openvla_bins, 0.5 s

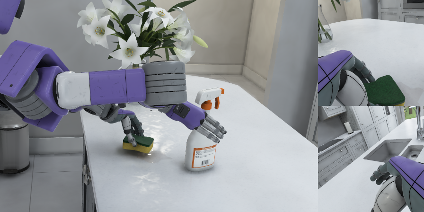R 147 58 1256, 58 45 68, 60 32 -73, 88, tips 15 -5 124, 21 98 126, 4 98 125, -12 99 121. L -75 111 1462, 42 87 25, -28 39 -88, 45, tips 15 -15 125, 21 -75 126, 4 -76 125, -13 -79 122. Camera 660, 8 -94 -34

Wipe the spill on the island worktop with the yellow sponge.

128 128 128 128 128 128 235 128 128 128 128 128 128 128 128 128 128 128 128 99 102 185 133 62 105 81 128 128 128 128 128 128 128 128 128 128 128 128
